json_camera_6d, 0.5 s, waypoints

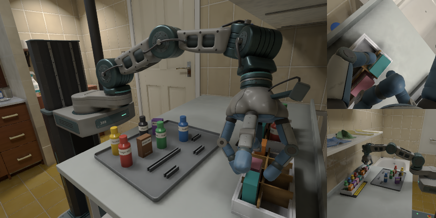R 176 116 337, -10 98 -14, -83 -1 56, 34, tips 0 -27 157, 126 0 136, 0 26 157, 24 0 99. Base. Camera 315, -6 -95 -30
{"arm": {"position": [0.176, 0.116, 0.337], "rotation": [-0.551, -0.177, -0.815, -0.828, -0.007, 0.561], "gripper": 0.034, "thumb": [0.000, -0.027, 0.157], "index": [0.126, 0.000, 0.136], "middle": [0.000, 0.026, 0.157], "ring": [0.024, 0.000, 0.099]}, "base": [0.000, 0.000, 0.000]}

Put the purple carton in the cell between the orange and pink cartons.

{"arm": {"position": [0.160, 0.086, 0.345], "rotation": [-0.486, -0.169, -0.858, -0.874, 0.096, 0.476], "gripper": 0.034, "thumb": [0.000, -0.027, 0.157], "index": [0.127, 0.000, 0.135], "middle": [0.000, 0.026, 0.157], "ring": [0.024, 0.000, 0.099]}, "base": [0.000, 0.000, 0.000]}
